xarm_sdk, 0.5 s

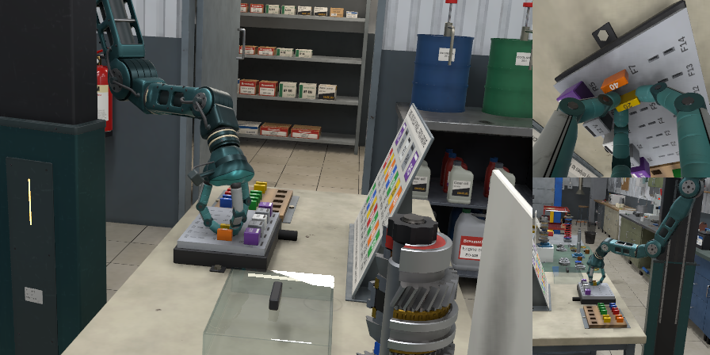R -127 -438 64, 3 -10 -99, 74 67 -4, 17, tips 0 -10 152, 24 14 151, -10 6 152. Base. Camera -1278 -896 480, 92 31 -25, 33 -94 5
arm.set_servo_cartesian([-127.3, -438.0, 63.8, -177.7, 5.3, 132.2])
arm.set_gripper_position(96)
arm.move_thumb(0.0, -10.2, 151.7)
arm.move_index(24.4, 14.1, 150.6)
arm.move_middle(-10.1, 5.9, 151.9)
base.move(0.0, 0.0, 0.0)

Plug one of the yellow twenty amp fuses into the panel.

arm.set_servo_cartesian([-127.2, -438.1, 64.8, -178.3, 3.9, 132.1])
arm.set_gripper_position(12)
arm.move_thumb(-2.0, 6.8, 141.7)
arm.move_index(6.6, 5.2, 144.0)
arm.move_middle(11.9, -12.1, 135.0)
